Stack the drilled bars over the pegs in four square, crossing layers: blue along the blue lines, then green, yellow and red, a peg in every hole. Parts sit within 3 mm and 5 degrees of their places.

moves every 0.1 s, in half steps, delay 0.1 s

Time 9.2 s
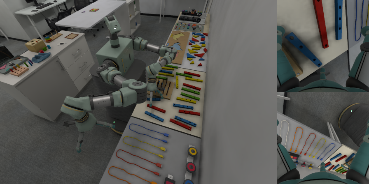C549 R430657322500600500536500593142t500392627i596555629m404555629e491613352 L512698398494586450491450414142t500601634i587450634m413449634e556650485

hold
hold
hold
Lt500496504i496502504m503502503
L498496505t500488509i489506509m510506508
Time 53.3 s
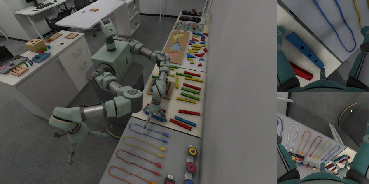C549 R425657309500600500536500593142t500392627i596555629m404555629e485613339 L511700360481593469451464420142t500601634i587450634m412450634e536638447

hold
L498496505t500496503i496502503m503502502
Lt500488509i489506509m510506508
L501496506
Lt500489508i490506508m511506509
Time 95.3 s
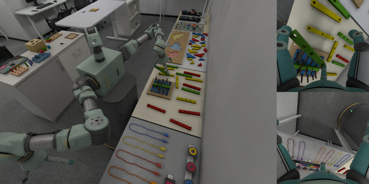C549 R387657284500600500549500587142t500392627i596555629m404555629e452613304 L548676475529594521575465555142t500580646i581459641m420460642e528621533

L510494481500546500500
L507496480500544500500
L507496480500544500500
L506496478500544500500
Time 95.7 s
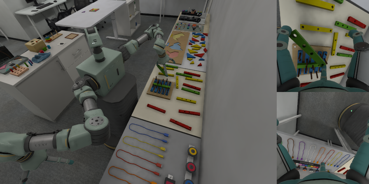C549 R387657284500600500550500587142t500392627i596555629m404555629e452613304 L550675470533594512588465531142t500580646i581459641m420460642e527622534

L504498479497544499500
L503498477497544499500
L502498478500544500500e496500505
L502498478500544500500e496500505
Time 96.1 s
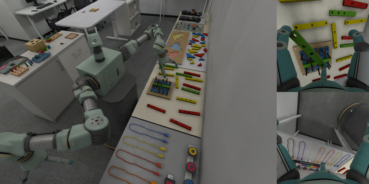C549 R388657284500600500549500587142t500392627i596555629m404555629e452613304 L551675466535594502593465505142t500580646i581459641m420460642e526623535

L502496478500544500500e496500505
L499498478500544500500e497504504
L497498479500544500500e497504504
L495498480500544500500e497504504
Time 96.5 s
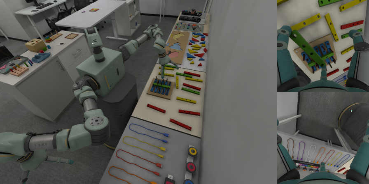C549 R387657284500600500550500587142t500392627i596555629m404555629e452613304 L551675461534594492591465478142t500580646i581459641m420460642e525623536

L495498480498544501500
L495498480498544501500
L495498480500544500500
L494498481500544500500
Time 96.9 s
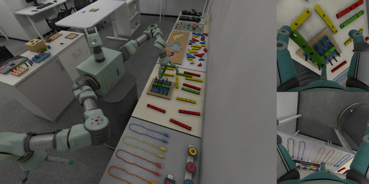C549 R388657284500600500549500587142t500392627i596555629m404555629e452613304 L551675457530594483582465454142t500580646i581459641m420460642e525624537

L492498482500546500500
L490498483500546500500
L490498483500544500500
L488498484498544501500
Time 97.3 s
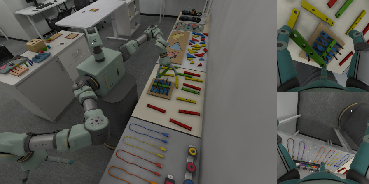C549 R388657284500600500549500587142t500392627i596555629m404555629e452613304 L549675453524594475565466432142t500580646i581459641m420460642e525625537

L488498484498544501500
L488498486500544500500
L488498486500544500500
L487500489500544500500
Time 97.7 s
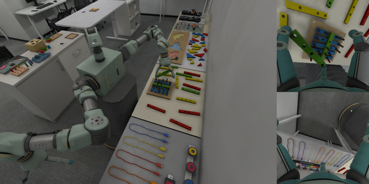C549 R388657284500600500549500587142t500392627i596555629m404555629e452613304 L547675450516594470544466417142t500580646i581459641m420460642e525625537

L487500489500544500500e504494495
L487500489500544500500e507492492
L485500490500544500500e507490492
L486500492500544500500
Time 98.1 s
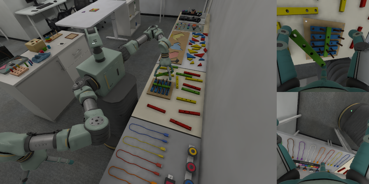C549 R387657284500600500550500587142t500392627i596555629m404555629e452613304 L545676448506594466518466408142t500580646i581459641m420460642e526624536

L485502494500544500500
L485502494500544500500
L485502494500546500500
L486504496500542500500
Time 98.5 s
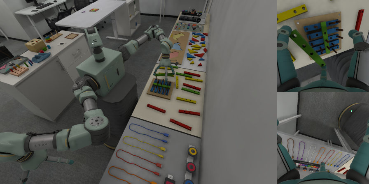C549 R388657284500600500549500587142t500392627i596555629m404555629e452613304 L542677446497594466492466406142t500580646i581459641m420460642e527624534

L487504498500540500500
L488504500500532500500
L493502499500522500500
L494502501500512500500
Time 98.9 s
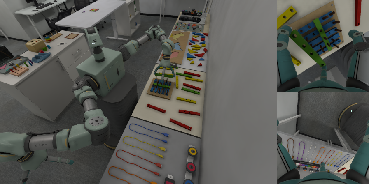C549 R388657284500600500549500587142t500392627i596555629m404555629e452613304 L540678446489594468470466411142t500580646i581459641m420460642e529624533

L497500502500506500500
hold
hold
hold
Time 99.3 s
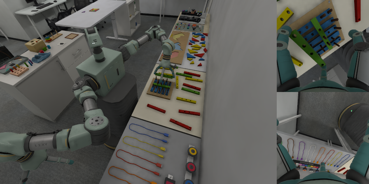C549 R388657284500600500550500587142t500392627i596555629m404555629e452613304 L540678446487594468466466412142t500580646i581459641m420460642e529624532

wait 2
L497508499
L495516498
L495522498
L497520499
L498520501
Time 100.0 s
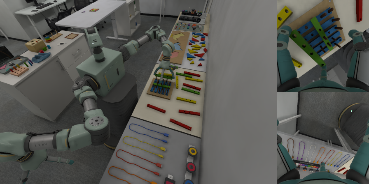C549 R388657284500600500550500587142t500392627i596555629m404555629e452613304 L539681445487594468466466412142t500580646i581459641m420460642e529625532

L498524501
L498534501
L498542501
L498540501
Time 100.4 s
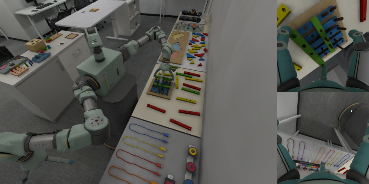C549 R387657284500600500549500587142t500392627i596555629m404555629e452613304 L539687445487594468466466412142t500580646i581459641m420460642e530627532

L499532503
L499518503
hold
hold
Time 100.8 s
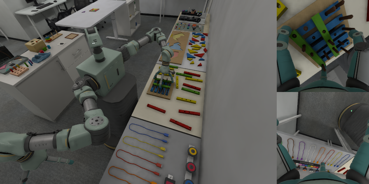C549 R388657284500600500549500587142t500392627i596555629m404555629e452613304 L539693445487594468466466412142t500580646i582459641m420460642e530629532

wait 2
Li485505506m514505506
L497498499t500503499i488503505m511503505
Lt500511495i497498501m502498500
L498498497t500518490i505493495m494493494
L498498497t500517489i507492493m492492492
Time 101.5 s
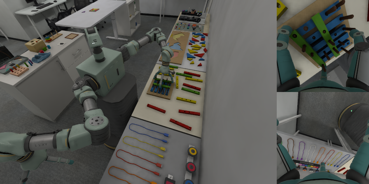C549 R388657284500600500549500587142t500392627i596555629m404555629e452613304 L539693445487594469466466412142t500587643i582459641m419459641e530629532

L496498497t500510493i507492493m492491492
L496496497i503495496m496494496
L497484499m500497498e503490494
L498468501m501499500e500480496
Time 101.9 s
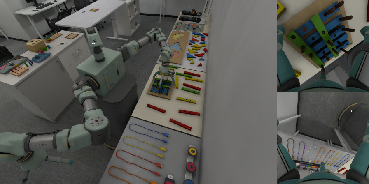C549 R388657284500600500549500587142t500392627i596555629m404555629e452613304 L539692444487594468466466412142t500601634i588450634m412449634e530628531

L498446501e497476499
L499434503
L504436516498500501500
L513448536
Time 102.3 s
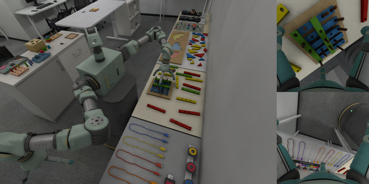C549 R387657284500600500550500587142t500392627i596555629m404555629e452613304 L539683445487594468466466412142t500601634i587450634m413449634e529624532

L527462565495498503500
L537472587493500504500
L544482603492500502500
L546488610492500502500
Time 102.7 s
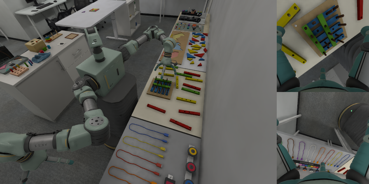C549 R387657284500600500550500587142t500392627i596555629m404555629e452613304 L545676459486592464467462414142t500601634i587450634m413449634e520629542

L547492611492498502500
L547496611493500504500
L547498611495500503500
L547502611495500503500
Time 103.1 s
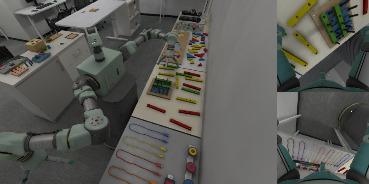C549 R387657284500600500550500587142t500392627i596555629m404555629e452613304 L553676477484590460468457416142t500601634i587450634m413449634e512636549

L546506610494500501500
L546510607492500502500
L542516598494500501500
L535522583496500500500
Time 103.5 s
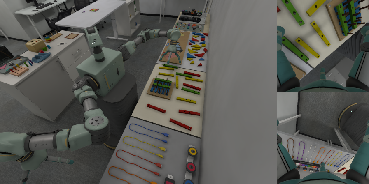C549 R388657284500600500549500587142t500392627i596555629m404555629e452613304 L563677499483587454470451418142t500601634i587450634m413449634e508638551

L524524560498500501500
L515518540498500501500
L506510519
hold
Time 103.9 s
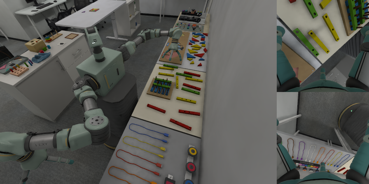C549 R388657284500600500550500587142t500392627i596555629m404555629e452613304 L567681508482586453470450419142t500601634i587450634m413449634e509638551

L498498501
hold
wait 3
L496496497
hold
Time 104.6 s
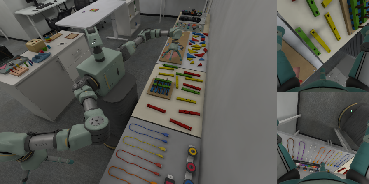C549 R388657284500600500550500587142t500392627i596555629m404555629e452613304 L567682508482587453470450419142t500601634i587450634m413449634e509638551

hold
L497496499
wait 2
L497506490
L494518481
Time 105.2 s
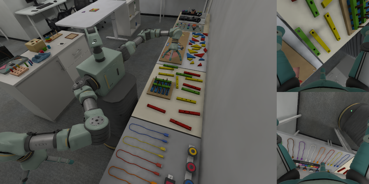C549 R388657284500600500549500587142t500392627i596555629m404555629e452613304 L567682508482587453470450419142t500601634i587450634m413449634e509638551

L491540471
L491556471
L493564479499502498500
L496558489
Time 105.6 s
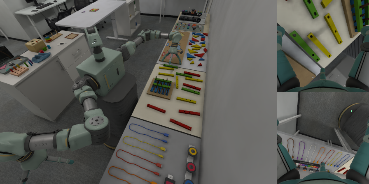C549 R388657284500600500550500587142t500392627i596555629m404555629e452613304 L566691503482587453470450419142t500601634i587450634m413449634e509639551

L496544497
L497528499
hold
hold
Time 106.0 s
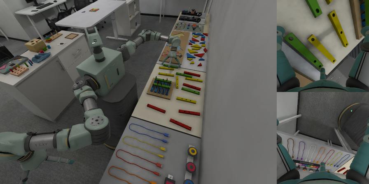C549 R388657284500600500549500587142t500392627i596555629m404555629e452613304 L566698502482586453469450419142t500601634i587450634m413449634e509639551

L498498501
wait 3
L498496501t500496503i496502503m504503503
Lt500488509i489506509m511506509
L499496503m510506509
Lt500489508i490506508m510506508
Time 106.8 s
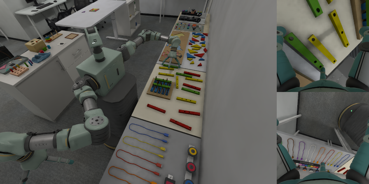C549 R388657284500600500550500587142t500392627i596555629m404555629e452613304 L566698502482586453469450419142t500593640i582453639m418453639e509639551

L499498503t500490506i501499499m499499499
L499498503t500490504i501498498
Lt500502498i492503504m509503504
Lt500502498i487506507m514507507
